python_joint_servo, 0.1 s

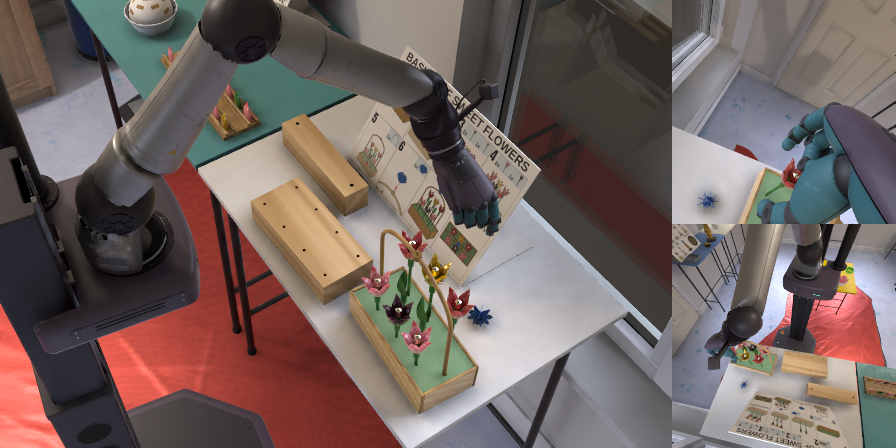R joints 12 37 8 92 123 -50 -58, 602 -157 1152, 19 1 -98, 7 -100 0, 36, tips 15 12 124, 15 82 125, 7 44 74, -10 40 66, -22 39 59. Torso joints 876. Base. Camera 10 -904 2284, 26 57 -78, 91 -41 0
arm.servo_j([0.203, 0.641, 0.144, 1.612, 2.147, -0.864, -1.009])
arm.gripper.move(0.036)
arm.move_thumb(0.015, 0.012, 0.124)
arm.move_index(0.015, 0.082, 0.125)
arm.move_middle(0.007, 0.044, 0.074)
arm.move_ring(-0.010, 0.040, 0.066)
arm.move_little(-0.022, 0.039, 0.059)
torso.move(0.876)
base.move(0.000, 0.000, 0.000)

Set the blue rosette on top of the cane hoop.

arm.servo_j([0.127, 0.725, 0.098, 1.540, 2.160, -0.961, -0.778])
arm.move_middle(0.007, 0.043, 0.073)
arm.move_little(-0.021, 0.039, 0.059)
